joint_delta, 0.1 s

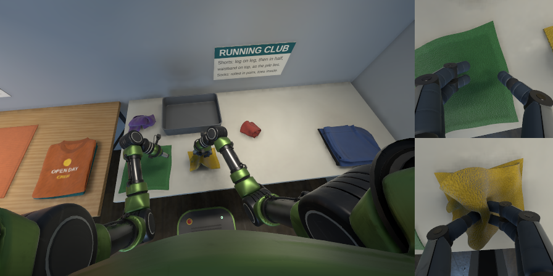R joints -18 4 90 38 -81 106, 466 -23 880, 0 0 -100, 0 -100 0, 5, tips 0 -11 142, 12 11 144, -12 10 144. L joints 9 1 96 35 -105 57, 490 221 898, 26 0 -97, -42 -90 -11, 42, tips 0 30 145, 12 -29 147, -12 -29 146. Torso joints 752. Base. Camera 98 -7 1740, 48 -5 -87, -11 -99 0

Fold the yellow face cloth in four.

R513496556499450523495t500525485i500480491m500481491 L500500500500500500499t500500501i500501499m500500500 B500500500
